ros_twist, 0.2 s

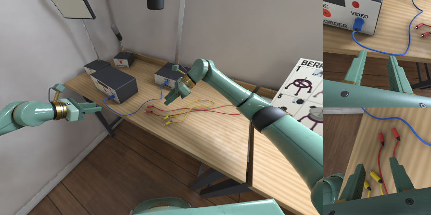R 547 -70 97, -8 69 -72, 96 -15 -24, 42. L 534 274 94, 61 -55 -57, -67 -74 1, 36. Base. Head -5 48. Camera 158 -7 479, 67 -6 -74, -9 -100 0

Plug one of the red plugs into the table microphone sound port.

right_twist: {linear: {x: 0.134, y: 0.162, z: -0.066}, angular: {x: -0.34, y: -0.50, z: 0.19}}
right_gripper: {position: 0.042}
left_twist: {linear: {x: 0.000, y: 0.000, z: 0.000}, angular: {x: 0.00, y: 0.00, z: 0.00}}
left_gripper: {position: 0.036}
cmd_vel: {linear: {x: 0.000, y: 0.000}, angular: {z: 0.00}}
head: {pan: 0.00, tilt: 0.00}
